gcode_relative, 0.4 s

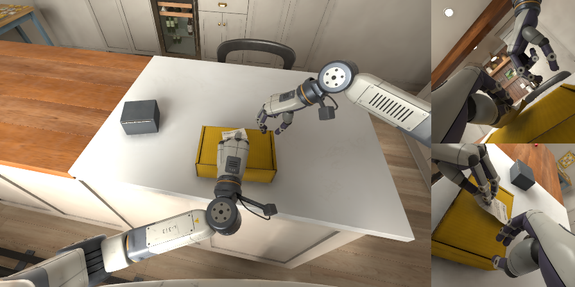R 538 -170 131, 1 0 -100, 26 96 0, 23, tips 15 28 124, 23 66 125, 6 66 125, -10 40 66, -21 39 59. L 491 -70 126, 85 -10 -51, -50 14 -86, 0, tips 15 -43 124, 24 -51 125, 6 -52 125, -10 -43 56, -22 -42 51. Base. Head 0 52. Camera 124 -2 593, 62 0 -79, 0 -100 0

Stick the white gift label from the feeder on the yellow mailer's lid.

T1 G91 G1 X13.3 Y64.9 Z-20.3 A0.0 B0.0 C0.0 S23.2
T2 G91 G1 X0.3 Y0.3 Z-4.6 A-3.2 B2.9 C1.9 S0.4
